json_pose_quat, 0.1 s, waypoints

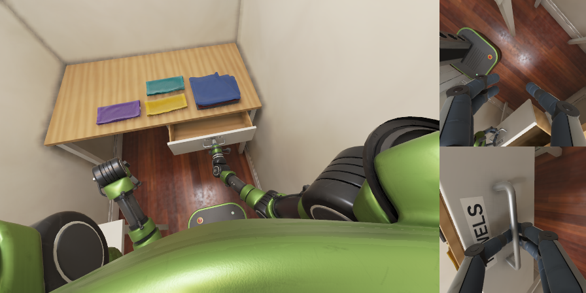R 556 -75 727, 74 0 -67, -67 0 -74, 0, tips 0 -2 141, 12 3 144, -12 3 145. L 354 334 931, -8 -1 -100, 81 58 -7, 44, tips 0 31 145, 12 -30 146, -12 -30 147. Base. Head -12 64. Camera 95 -13 1652, 43 -9 -90, -21 -98 0
{"right": {"position": [0.556, -0.075, 0.727], "rotation": [0.288, -0.647, 0.644, -0.288], "gripper": 0.000, "thumb": [0.000, -0.002, 0.141], "index": [0.012, 0.003, 0.144], "middle": [-0.012, 0.003, 0.145]}, "left": {"position": [0.354, 0.334, 0.931], "rotation": [0.032, -0.459, -0.887, 0.021], "gripper": 0.044, "thumb": [0.000, 0.031, 0.145], "index": [0.012, -0.030, 0.146], "middle": [-0.012, -0.030, 0.147]}, "base": [0.000, 0.000, 0.000], "head": [-0.211, 1.116]}

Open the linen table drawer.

{"right": {"position": [0.517, -0.075, 0.729], "rotation": [0.285, -0.648, 0.647, -0.282], "thumb": [0.000, 0.018, 0.128], "index": [0.012, -0.014, 0.134], "middle": [-0.012, -0.014, 0.134]}, "left": {"position": [0.353, 0.335, 0.932], "rotation": [0.036, -0.459, -0.887, 0.023], "gripper": 0.045, "thumb": [0.000, 0.032, 0.145]}, "base": [-0.001, 0.000, 0.000], "head": [-0.202, 1.117]}
